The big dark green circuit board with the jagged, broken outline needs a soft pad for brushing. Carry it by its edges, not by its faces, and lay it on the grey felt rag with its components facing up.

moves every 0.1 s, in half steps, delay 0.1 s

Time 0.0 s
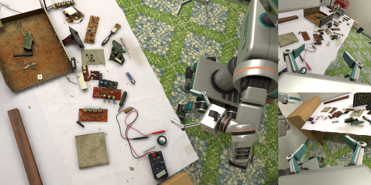C565 R614739470462550422416518552144e673765570 L586718335434554553557489582144e669756288

hold
L492506512
L482516529
L466532553
L452544575
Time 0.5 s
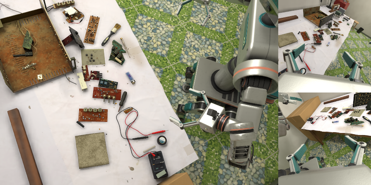C565 R614739470462550422416518552144e673765570 L583721339434554553557489582144e668756288

L439556593
L430562606
L427566614503500499500
L425568617
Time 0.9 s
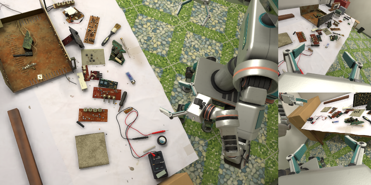C565 R614739470462550422416518552144e673765570 L574729353435554553556489582144e664757289

L424568619
L424568619500498500500e434476504
L425566617
L428562612500496500500
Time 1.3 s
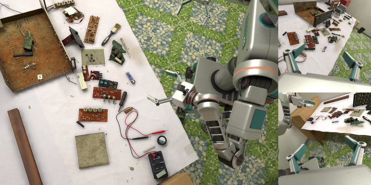C565 R614739470462550422417518552144e673765570 L562739371435555553556488582144e654753290

L430556606498494499497
L434552599499494497500e405474528
L437550596495490496495e392506555
L438548599492486494500e380532585
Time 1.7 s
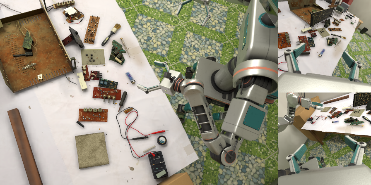C565 R614739470462550422417518552144e673765570 L552747386434557550553488584139e640748293

L442542601490482493500
L450536598487482494500
L459532591487484494500
L464530585489484495500e407472571
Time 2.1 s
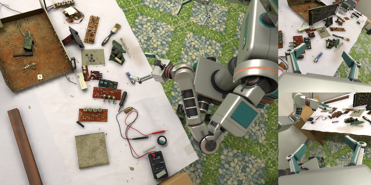C565 R614739470462550422416518552144e673765570 L544754401433562541545491589139e623753308

L466532581489486495500e411428549
L467534580491486496500e414392537
L464538582491488496500e415380544
L461544583492488494500e418382561
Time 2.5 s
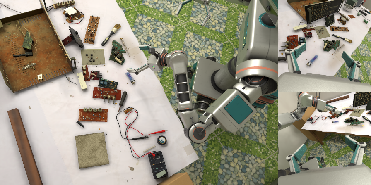C565 R614739470462550422416518552144e673765570 L539759414432565532538495592139e609741316

L457548591492488494500e420394582
L455552596492488494500e422410600
L456550594493488497500e431432609
L459546587493490497500e444454606
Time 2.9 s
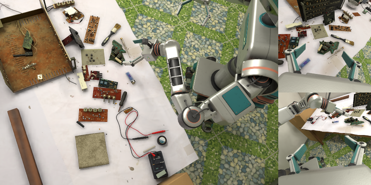C565 R614739470462550422416518552144e673765570 L533766428432569525532498595139e597727329

L466536572495492497500e459474591
L475528559496494498500e471486575
L483520541
hold
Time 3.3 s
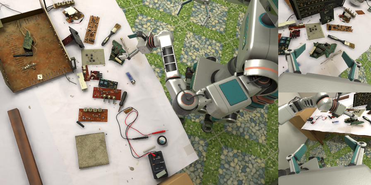C565 R614739470462550422416518552144e673765570 L528772438432570520528500596139e592723342

hold
hold
hold
hold
hold
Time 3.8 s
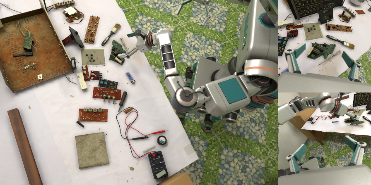C565 R614739470462550422416518552144e673765570 L527772439432570520528500596139e591723343

L500500500
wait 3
L488510503e498492508
L472520507e495490515
L455540512e493502523
L445558514500502500500
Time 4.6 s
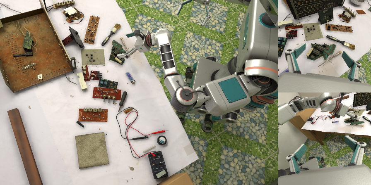C565 R614739470462550422416518552144e673765570 L524774440431570520528500596139e591722345

L448572511
L459576507
L475570506
L485562504
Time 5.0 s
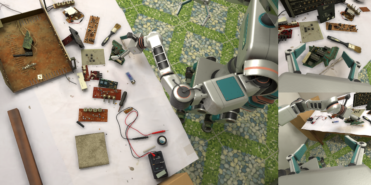C565 R614739470462550422416518552144e673765570 L517785441432570521529500596139e591728349

L492548503
L497534501
L500520500
hold
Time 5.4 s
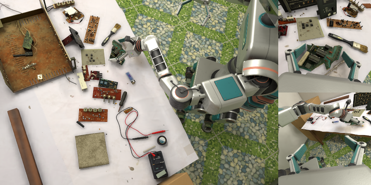C565 R614739470462550422416518552144e673765570 L517791442432570521529500596139e591732350

hold
L501506498498500499483
L500504500
hold
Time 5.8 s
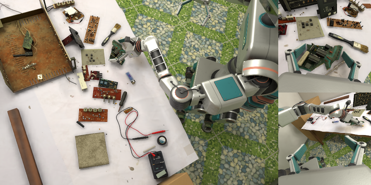C565 R614739470462550422416518552144e673765570 L517791441432570521529500596130e591732350

hold
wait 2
L500492500
L499476497
L499450493
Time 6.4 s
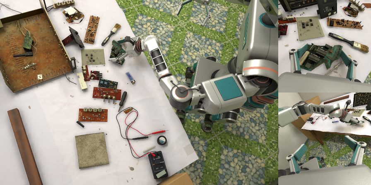C565 R614739470463550422416518552144e673765570 L517791442432570521529500596128e591732350

L497422488
L498418481
L497432479
L497456483
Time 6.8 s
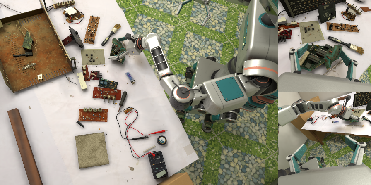C565 R614739470462550422416518552144e673765570 L516780439432570521529500596128e591726347

hold
hold
hold
hold
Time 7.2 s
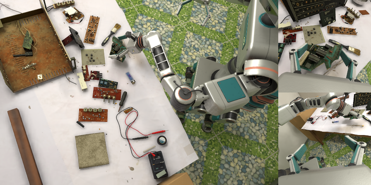C565 R614739470462550422416518552144e673765570 L516777438432570521529500596128e591725346

L496492476500498500500e504488482
L493484450500494500500
L486478416500490500500
L483474390500488500500
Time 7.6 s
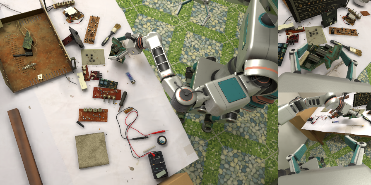C565 R614739470462550422416518552144e673765570 L515775433431570519527500596128e592723342

L478476368500484500500
L475478356500482500500
L475480347500478500500e540482415
L474482344498476499500
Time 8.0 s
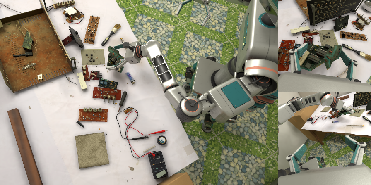C565 R614739470462550422416518552144e673765570 L511772412430570514519500598128e597721329

L475484342498474499500
L475486342498474499500
L473490341500472500500
L473492341500472500500
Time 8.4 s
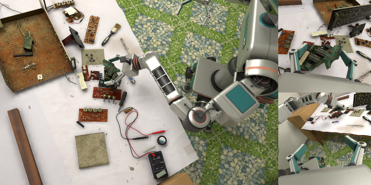C565 R614739470462550422416518552144e673765570 L507770389429570504505500600128e603719318

L473494341500472500500
L476496340500472500500e540492448
L476500340498472499500e537492453
L476500340500472500500e535492459
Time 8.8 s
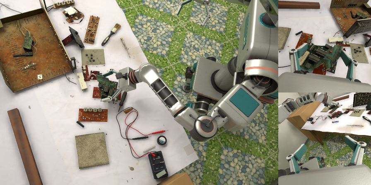C565 R614739470462550422416518552144e673765570 L503769365429570494491500600128e610719309

L475504342498472499500
L474504340499472502500
L475510342499474502500
L476516340499476502500
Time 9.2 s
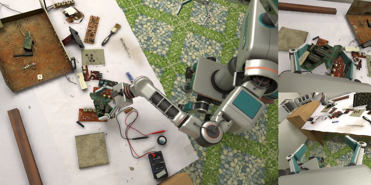C565 R614739470462550422416518552144e673765570 L499770341431570484477500597128e614719304

L476520343500478500500
L476524343498478499500
L477532348500482500500
L478544355498486499500e507510494
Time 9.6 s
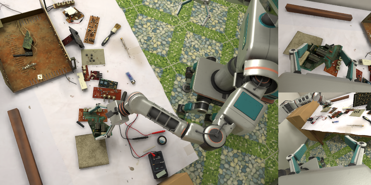C565 R614739470462550422416518552144e673765570 L495774314434571475465500594128e617720302

L479554371499490502500e504512497
L484560393
L487562423
L493560450
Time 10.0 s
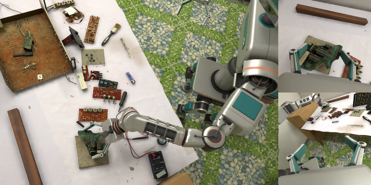C565 R614739470462550422416518552144e673765570 L492782299434570473462500593128e617722302

L495550473
L500536487
L500522496
hold
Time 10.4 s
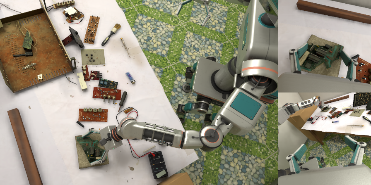C565 R614739470462550422416518552144e673765570 L492789296434570473462500593128e617725302

L500504500
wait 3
L500502500500500500516
hold
hold
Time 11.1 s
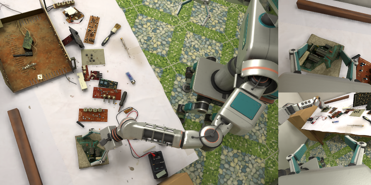C565 R614739470462550422416518552144e673765570 L492789296434570473462500593130e617725302

hold
hold
hold
L502492501
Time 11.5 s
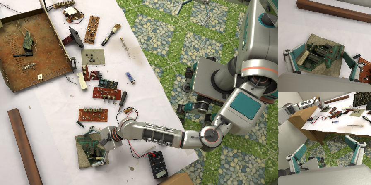C565 R614739470462550422416518552144e673765570 L492789296434570473462500593144e617725302

L505478503
L513458506
L524438509
L537424515
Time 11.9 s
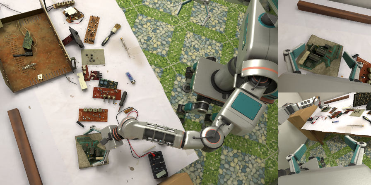C565 R614739470462550422416518552144e673765570 L493785296434570473462500593144e619723301

L552414520
L560414524
L561420524
L556434522
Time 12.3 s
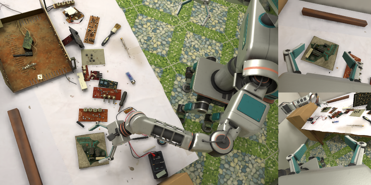C565 R614739470462550422416518552144e673765570 L501772300433569473462500593144e626719295

L546446519
L535462514
L520478509501500498500
hold
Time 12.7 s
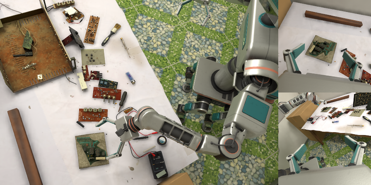C565 R614739470463550422416518552144e673765570 L508765302434570473462500593144e630717291

L504498502
hold
hold
hold
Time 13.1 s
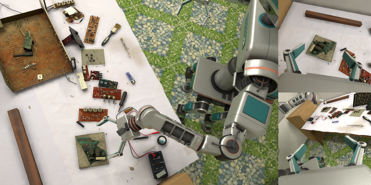C565 R614739470462550422416518552144e673765570 L508764302434570473462500593144e631717291

hold
hold
hold
hold
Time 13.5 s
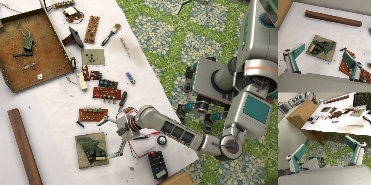C565 R614739470462550422416518552144e673765570 L508764303434570473462500593144e631717291

hold
hold
hold
hold
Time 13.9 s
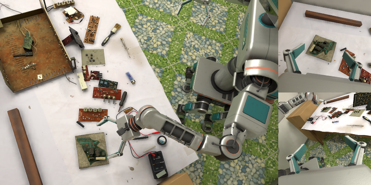C565 R614739470462550422416518552144e673765570 L508764302434570473462500593144e631717291

done
